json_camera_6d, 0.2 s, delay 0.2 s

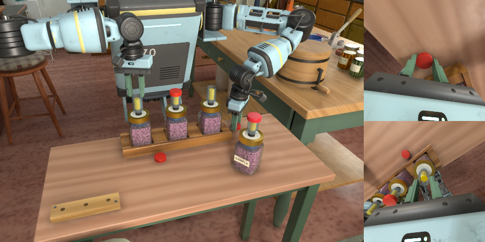R -148 -93 902, 0 85 53, -99 -6 10, 27. L 216 14 1114, 0 84 54, -48 47 -74, 40. Base. Camera 627, 0 -84 -54
{"right": {"position": [-0.148, -0.093, 0.902], "rotation": [-0.114, 0.529, -0.841, -0.993, -0.059, 0.098], "gripper": 0.027}, "left": {"position": [0.216, 0.014, 1.114], "rotation": [0.876, 0.258, -0.407, -0.482, 0.469, -0.740], "gripper": 0.040}, "base": [0.000, 0.000, 0.000]}

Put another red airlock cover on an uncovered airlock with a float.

{"right": {"position": [-0.136, -0.107, 0.879], "rotation": [-0.033, 0.533, -0.846, -0.999, -0.009, 0.033], "gripper": 0.057}, "left": {"position": [0.216, -0.027, 1.087], "rotation": [0.876, 0.258, -0.407, -0.482, 0.469, -0.740], "gripper": 0.029}, "base": [0.000, 0.000, 0.000]}
